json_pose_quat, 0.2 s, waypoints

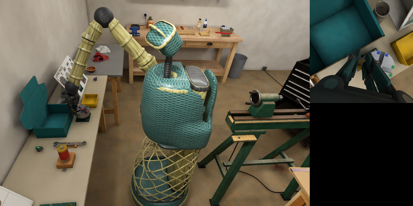R 696 -156 124, 21 -18 -96, -70 -72 -2, 16. Base. Camera 239 986 1054, -10 -79 -61, -99 8 6
{"arm": {"position": [0.696, -0.156, 0.124], "rotation": [0.043, 0.918, -0.372, 0.131], "gripper": 0.016}, "base": [0.000, 0.000, 0.000]}

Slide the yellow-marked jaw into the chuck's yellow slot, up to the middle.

{"arm": {"position": [0.694, -0.160, 0.122], "rotation": [0.050, 0.919, -0.370, 0.128], "gripper": 0.000}}
